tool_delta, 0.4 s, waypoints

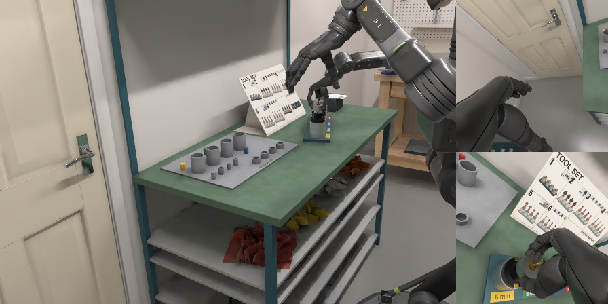R 370 510 1791, -1 100 0, -77 0 64, 34, tips 14 20 124, 24 69 125, 6 70 125, -10 43 56, -22 42 51. L 204 246 1052, 0 100 0, 100 0 2, 96, tips 15 12 123, 21 -106 124, 4 -106 125, -13 -107 122, -28 -104 102. Base. Camera 668, -2 37 93, 100 5 0

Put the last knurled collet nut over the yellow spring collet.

R499501502501499599485t502515497i499494499m500492497r500500500l501499501 L500499500 B500500500
